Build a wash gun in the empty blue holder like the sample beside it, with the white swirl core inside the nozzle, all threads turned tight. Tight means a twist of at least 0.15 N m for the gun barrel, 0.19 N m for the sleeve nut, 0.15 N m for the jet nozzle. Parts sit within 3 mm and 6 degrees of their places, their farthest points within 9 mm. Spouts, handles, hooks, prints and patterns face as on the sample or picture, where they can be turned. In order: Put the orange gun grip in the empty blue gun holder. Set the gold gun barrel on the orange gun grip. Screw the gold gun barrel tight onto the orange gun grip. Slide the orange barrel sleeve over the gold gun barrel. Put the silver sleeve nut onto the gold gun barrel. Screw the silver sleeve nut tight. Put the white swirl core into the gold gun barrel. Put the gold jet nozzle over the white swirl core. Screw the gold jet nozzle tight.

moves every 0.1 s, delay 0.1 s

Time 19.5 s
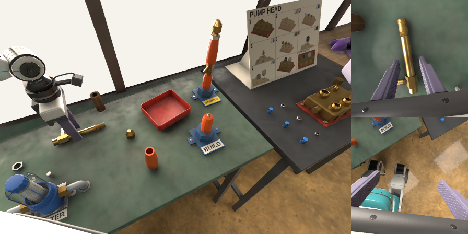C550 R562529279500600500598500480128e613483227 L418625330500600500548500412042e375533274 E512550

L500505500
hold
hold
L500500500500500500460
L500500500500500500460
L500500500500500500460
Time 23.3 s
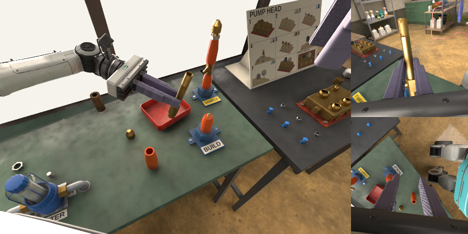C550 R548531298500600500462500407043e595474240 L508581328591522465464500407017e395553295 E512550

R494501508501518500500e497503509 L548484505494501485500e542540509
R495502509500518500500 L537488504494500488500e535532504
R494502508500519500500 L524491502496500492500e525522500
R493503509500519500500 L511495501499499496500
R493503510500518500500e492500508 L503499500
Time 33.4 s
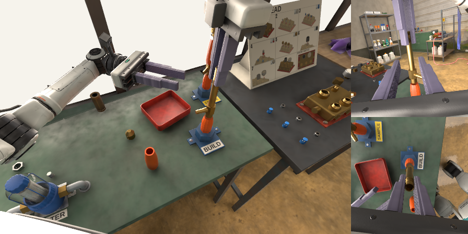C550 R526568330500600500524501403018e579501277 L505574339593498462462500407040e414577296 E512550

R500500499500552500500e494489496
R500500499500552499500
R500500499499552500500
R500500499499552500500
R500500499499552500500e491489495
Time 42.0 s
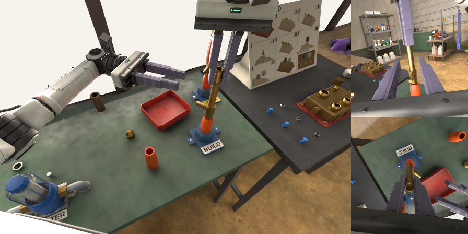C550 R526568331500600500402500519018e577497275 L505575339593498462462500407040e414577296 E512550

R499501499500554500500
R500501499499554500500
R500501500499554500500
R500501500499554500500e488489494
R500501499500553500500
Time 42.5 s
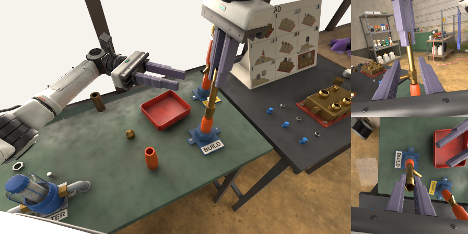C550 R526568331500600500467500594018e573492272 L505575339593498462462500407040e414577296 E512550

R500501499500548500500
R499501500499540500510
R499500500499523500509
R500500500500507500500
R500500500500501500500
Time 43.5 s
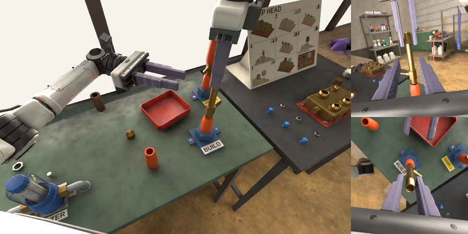C550 R526569330500600500535500594027e568487270 L505575339593498462462500407040e414577296 E512550

hold
R500500500500483500500
R500500500500465500500
R500500500500454500500
R500500500500449500500
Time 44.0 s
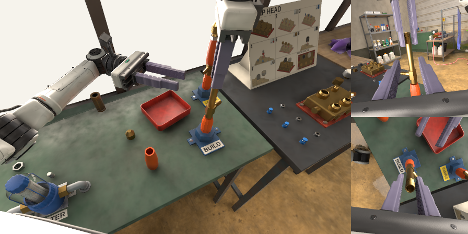C550 R526569330500600500500500600027e570488270 L505575339593498462462500407040e414577296 E512550

R500500500500447500500
R501500500500446500500
R500501500500446500500e506508504
R500501500500446500500
R499500500500446500500
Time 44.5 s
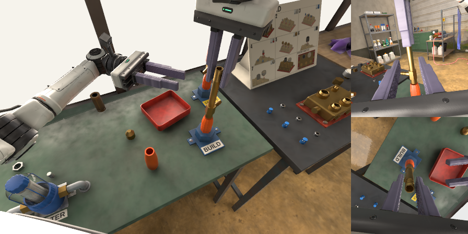C550 R526569330500600500414500552027e575494274 L505575339593498462462500407040e414577296 E512550

R500500500500446500500
R500500500500446500500
R500500500500446500500
R500500500500446500500
R500500500500446500500e503507503
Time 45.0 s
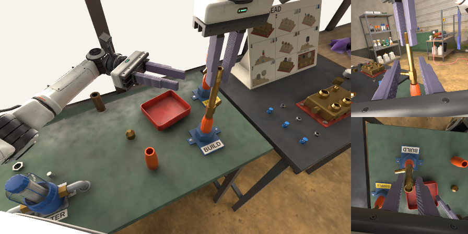C550 R526569330500600500412500452027e578500277 L505574339593498462462500407040e414577296 E512550

R500500500500446500500
R500500500500446500500
R500501500500446500500
R500500500500445500500
R500500500500445500500
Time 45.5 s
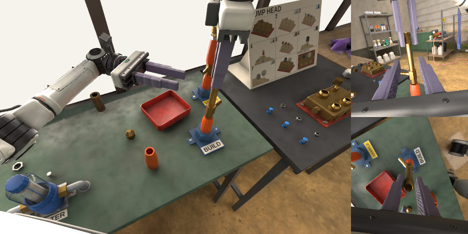C550 R526569331500600501497501400027e580505278 L505574339593498462462500407040e414577296 E512550

R500500500500446500500e500505503
R500500500499446500500
R500500500500446499500
R500501500500446500500
R500500500500447500500
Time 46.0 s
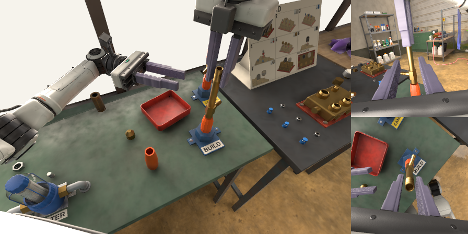C550 R526569330500600500585500447027e581509280 L505575339593498462462500407040e414577295 E512550

R500500500500452500500
R500500500500460500500
R500500500500477500500
hold
R500500500500499500500
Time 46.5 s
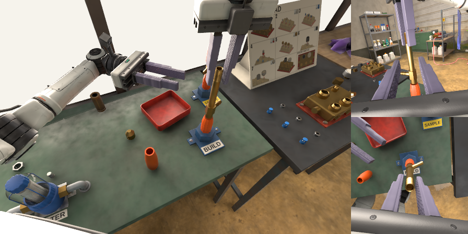C550 R526569331500600500599500513027e582513281 L505575339593498462462500407040e414577296 E512550

R500500500500500500474
hold
hold
hold
R500500500500503500500
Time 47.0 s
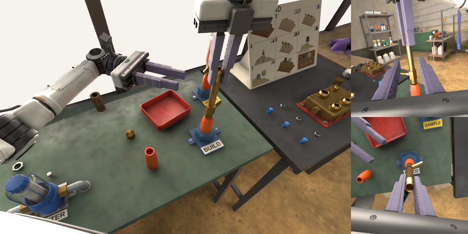C550 R526569331500600500599500513018e582513281 L505575339593498462462500407040e414577296 E512550

R500500500500517500500e499494498
R500500500500533500500
R499500500500545500500
R500500500500551500500
R500500500500553500500
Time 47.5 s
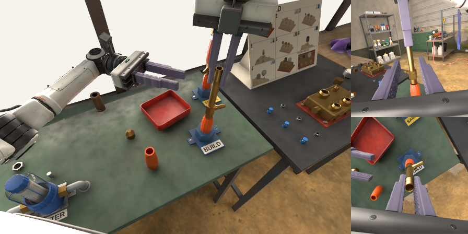C550 R526568331500600500591500459018e582510280 L505574339593498462462500407040e414577296 E512550

R500500500500554500500
R500500500500554500500e497490497
R500500499500554500500
R500500499500555500500
R500500499499555500500
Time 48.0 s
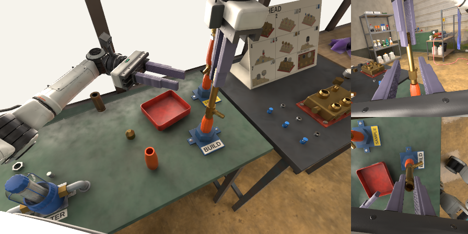C550 R526568331500600501511501401018e581506279 L505574339593498462462500407040e414577296 E512550

R500500499499554500500
R500500499500554500500
R500500499500554500500e496489496
R500500499499554500500
R500500499499554500500
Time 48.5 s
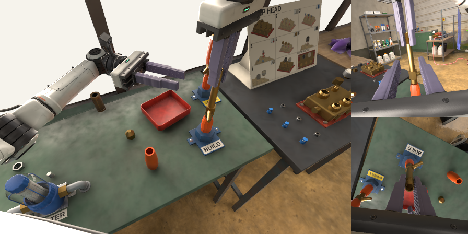C550 R526569331500600501420500440018e579502277 L505574339593498462462500407040e414577296 E512550

R500500499499554500500 L500500500
R500500499499554500500e493489495
R500500499499554500500
R499500499499554500500
R499500500500554500500
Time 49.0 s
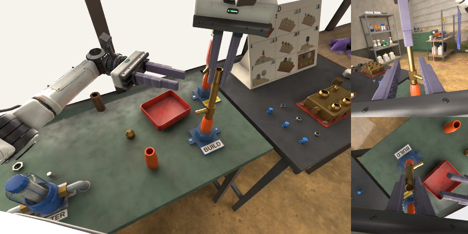C550 R526569331500600500408500539018e576496275 L505574339593498462462500407040e414577296 E512550

R500500500500554500500
R500500500500555500500
R500500500500555500500e489488494
R500500500500553500500
R500500500500548500500
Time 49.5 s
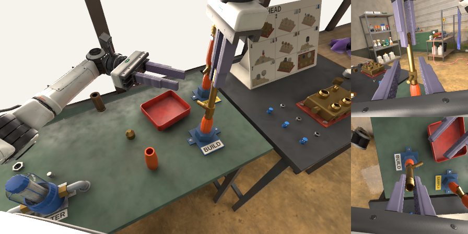C550 R526569331500600500488500599018e572491272 L505574339593498462462500407040e414578296 E512550

R500500500500539500510
R500500500500523500509
hold
hold
R500500500
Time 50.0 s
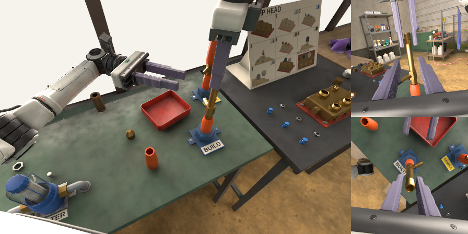C550 R526569331500600500535500594027e569488270 L505575339593498462462500407040e414578296 E512550

hold
hold
hold
hold
R500500500500483500500
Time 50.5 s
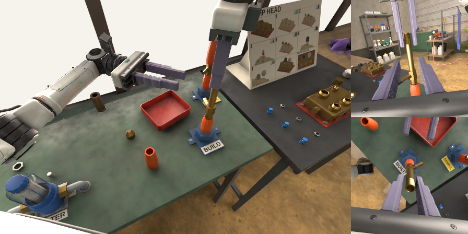C550 R526569331500600500535499594027e569488270 L505575339593498462462500407040e414578296 E512550

R500500500499464500500
R500501500499454500500
R500500500500449500500
R500500500500446500500e508508503
R501500500500446500500
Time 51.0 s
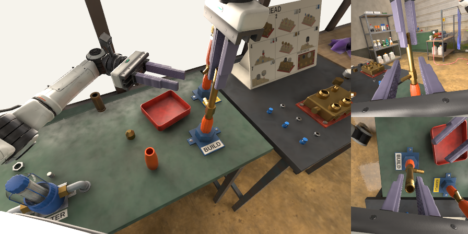C550 R526569330500600500460500592027e572492273 L505575339593498462462500407040e414577296 E512550

R500500500500446500500
R500500500500446500500
R500500500500446500500
R500500500500446500500
R500500500500446500500
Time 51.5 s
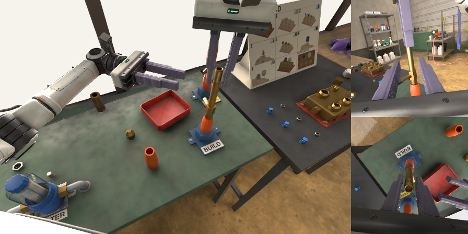C550 R526569330500600500401500511027e577497275 L505574339593498462462500407040e414577296 E512550

R500500500500446500500e505508503
R500501500500446500500
R500500500500446500500
R500500500499446500500
R500500500499446500500e502507503
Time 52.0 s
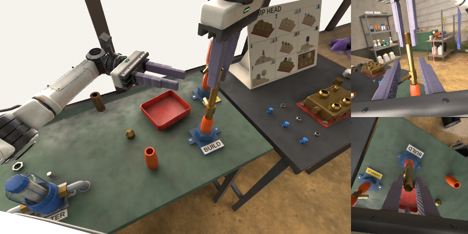C550 R526569330500600500440500420027e580503277 L505574339593498462462500407040e414577296 E512550

R500500500500446500500
R500500500500446500500
R500501500500446500500
R500500500500446500500
R500500500500446500500
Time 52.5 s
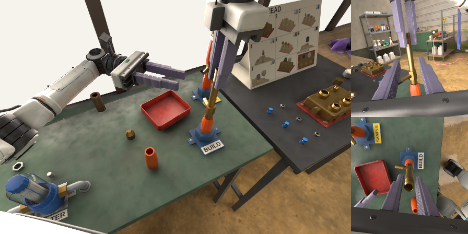C550 R526569330500600500539500408027e581507279 L505575339593498462462500407040e414577295 E512550

R500500500500446500500e500505502
R500500500500446500500
R500500500500446500500
R500500500500451500500
R500500500500460500500
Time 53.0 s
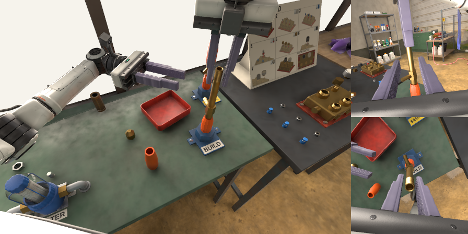C550 R526569331500600500599500486027e582511281 L505574339593498462462500407040e414577296 E512550

R500500500500476499500
hold
hold
R500500500500500500474
hold
hold
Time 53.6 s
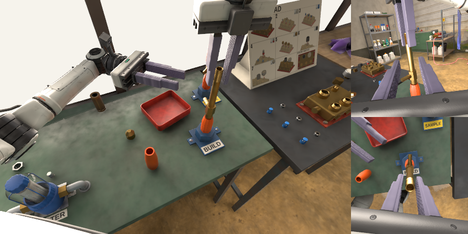C550 R526569331500600500599500515027e582513281 L505574339593498462462500407040e414577296 E512550

hold
R500500500500503500500
R500500500500518500500
R500500500500534500500
R500500500500545500500e499492497
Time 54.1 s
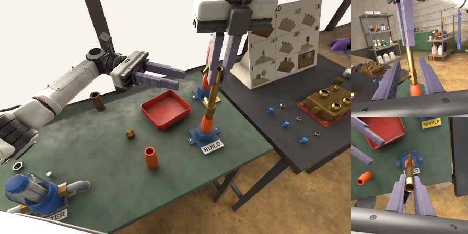C550 R526569331500600500600500504018e582512281 L505574339593498462462500407040e414577296 E512550

R500500500500552500500
R500500500500554500500
R500500500500554500500
R500500499500554500500
R500500499500554500500e498490497
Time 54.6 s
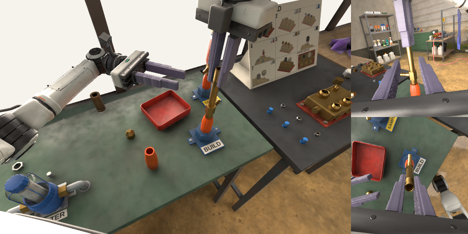C550 R526569331500600500560500420018e581509280 L505574339593498462462500407040e414577296 E512550

R500500499500554500500
R500500499500554500500
R500500500500554500500
R500500500499555500500
R500500500499555500500e495490496
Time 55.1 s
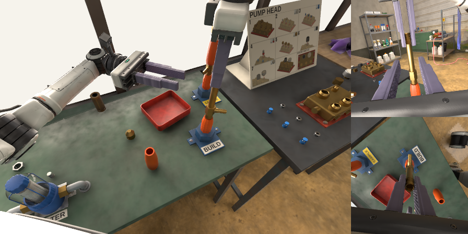C550 R526569331500600501461501408018e580504278 L505574339593498462462500407040e414577296 E512550

R500500499500554500500
R500500499500554500500
R500500499500554500500
R500500499500554500500
R500500499499554500500e493489495
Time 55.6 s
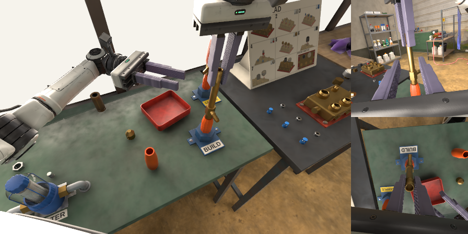C550 R526569331500600501401500487018e578499276 L505574339593498462462500407040e414577295 E512550

R500500500499554500500
R499500500500554500500
R499500499500554500500
R500500499500554500500
R500500500500554500500
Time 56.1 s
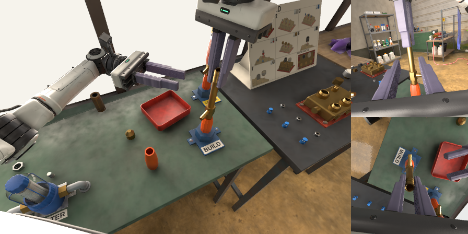C550 R526569331500600500439500579018e574493273 L505574339593498462462500407040e414577296 E512550

R500500500499554500500e488489494
R500500500499549500500
R500500500500540500510
R500500499500524500509
hold
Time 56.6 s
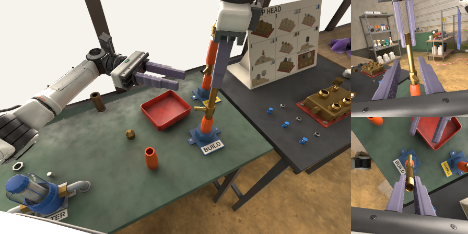C550 R526569331500600500528500596018e569488270 L505575339593498462462500407040e414577296 E512550

hold
hold
hold
hold
hold
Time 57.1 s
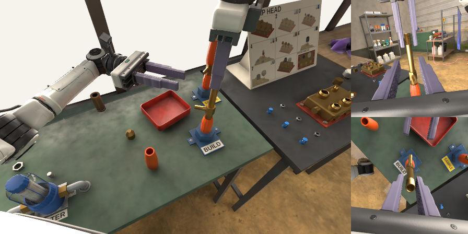C550 R526569330500600500535500594027e569488270 L505575339593498462462500407040e414577296 E512550

R500500500500482500500
R500500500500464500500
R500501501500454500500
R500500500500449500500
R500500500500447500500
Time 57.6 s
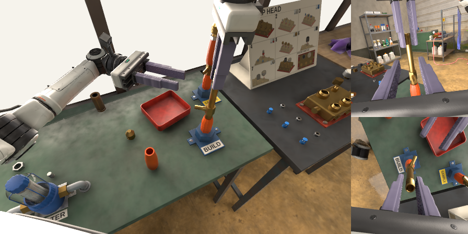C550 R526569331500600500489500599027e572491272 L505575339593498462462500407040e414577296 E512550

R500500500500446500500
R500500500500446500500e506509504
R500500500500446500500
R500500500500446500500
R500500501500446500500
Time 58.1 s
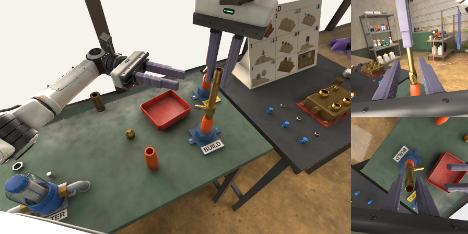C550 R526569330500600500409500542027e576496275 L505574339593498462462500407040e414577296 E512550

R500500500500446500500
R500500500500446500500
R500501500500446500500e504507503
R500501500500446500500
R500500500500446500500
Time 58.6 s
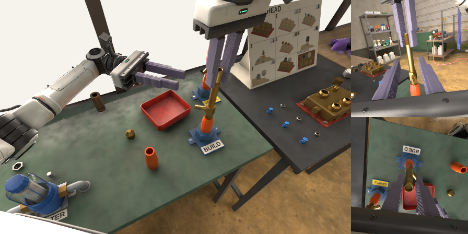C550 R526569331500600500418500443027e579502277 L505574339593498462462500407040e414577296 E512550

R500500500500446500500
R500500500500446500500
R500500500500445500500
R500500500500445500500e501506502
R500500500499446500500
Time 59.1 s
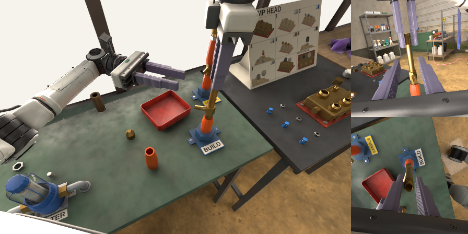C550 R526569331500600500509500400027e581507279 L505575339593498462462500407040e414577296 E512550

R500500500500446500500
R500500500500446500500
R500500500500446500500
R499500500500447500500
R500501500500452500500e500504502
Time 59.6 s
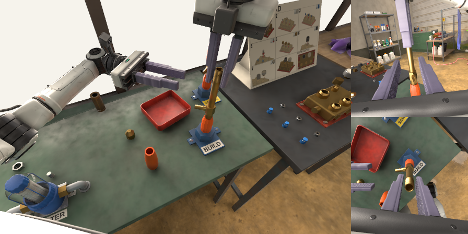C550 R526569331500600500590500457027e582511281 L505574339593498462462500407040e414577296 E512550

R500500500500459500500
R500500500500476500500
hold
R500500500500499499500
R500500500500500499474
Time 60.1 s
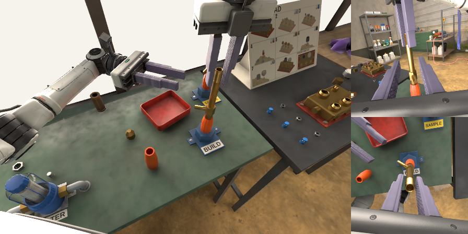C550 R526569331500600500599500515027e582513281 L505574339593498462462500407040e414577296 E512550

hold
hold
hold
hold
hold
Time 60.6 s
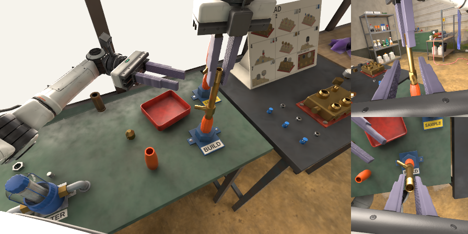C550 R526569331500600500599500515017e581513281 L505574339593498462462500407040e414577296 E512550

R500500500500503501500
R500500500500522500500
R499500500500542500500
R500500499500549500500
R500500499500551500500e500492497
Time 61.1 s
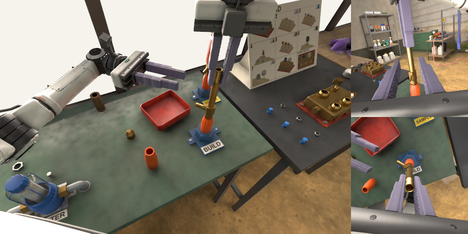C550 R526569331500600500598500482018e581512281 L505574339593498462462500407040e414577296 E512550

R500500500500551500500
R500500500500551500500
R500500500500551500500
R500500500500551500500e498491497
R500500499500551500500
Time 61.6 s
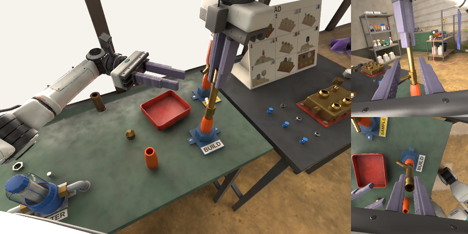C550 R526569331500600500540500408018e581509280 L505574339593498462462500407040e414577296 E512550

R500500499500551500500
R500500499500552500500
R500500500500552500500
R500500500499551500500e495490496
R500500500499551500500
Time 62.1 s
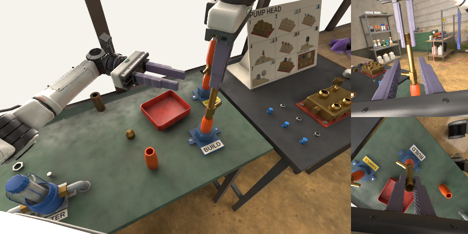C550 R526570331500600501445500416018e580504278 L505575339593498462462500407040e414577296 E512550

R500500499500551500500
R500500499500551500500
R500500499499551500500
R500500499499551500500
R500500499499551500500e492489495
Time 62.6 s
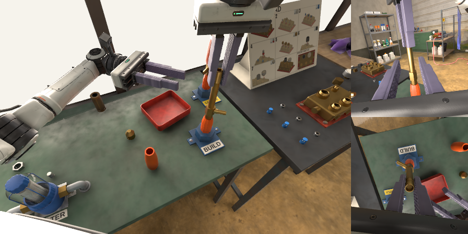C550 R526570331500600501400500499018e578499276 L505574339593498462462500407040e414577296 E512550

R499500499499551500500
R499500499499551500500
R500500500499551500500
R500500500500547500500
R500500499500542500500
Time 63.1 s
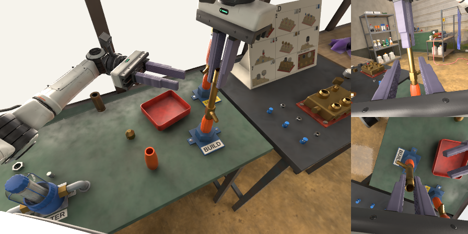C550 R526569331500600500444500583018e574493273 L505574339593498462462500407040e414577296 E512550

R500500499500538500500
R500500500499534500500
R500500500499530500500
R500500500500526500500
R500500499500521500500
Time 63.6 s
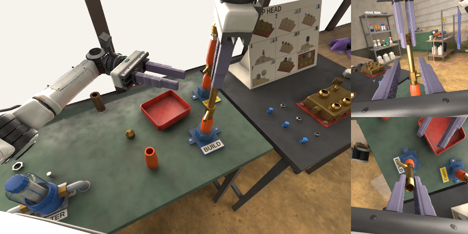C550 R526569331500600500510500599018e571490271 L505574339593498462462500407040e414577296 E512550

R500500499500516500500
R500500499500509500500
hold
hold
R500500499500500500513
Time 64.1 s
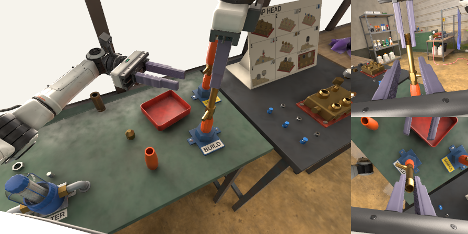C550 R526569331500600500533500594017e570489271 L505574339593498462462500407040e414577295 E512550

hold
hold
hold
hold
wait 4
R500490500 L500502498501500503520
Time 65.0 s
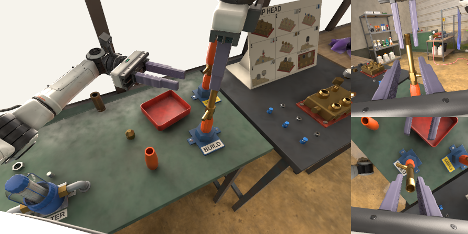C550 R526569330500600500534500594030e570489271 L505574339593498462462500407040e414577296 E512550

R500480500 L499505495503500507500
R501468499 L498508491505500512500
R504461496e496487490 L497510488507500516500
R512467488 L496511487507499517500
R520480478 L496511486507499518500
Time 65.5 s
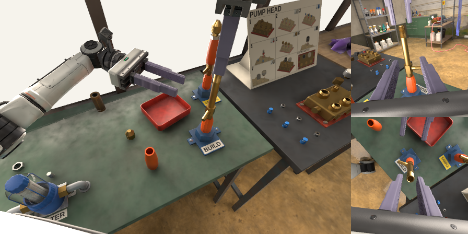C550 R527556330500600500534500594030e569485267 L505578336591516463462500407057e408574295 E512550

R528495470 L496511485507500518500
R532507466 L495511485507500518500
R533514465 L493510484507500518500
R532517466 L491510484507500517500e488481500
R532520466 L491510484507500517500
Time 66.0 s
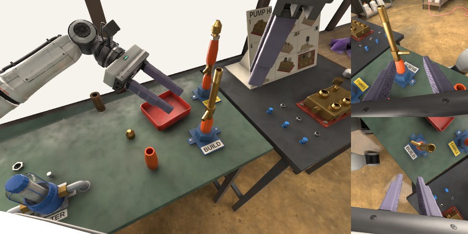C550 R542555314500600501534499594030e586478253 L502584327580551469464500407060e399566294 E512550

R532521466e535507476 L490510483507500518500
R532521466e539515478 L490510483507500518500
R531520466e543522479 L489510483507500518500
R531520466e543528478 L488510483507500518500
R532520466e540533476 L488511484506500518500
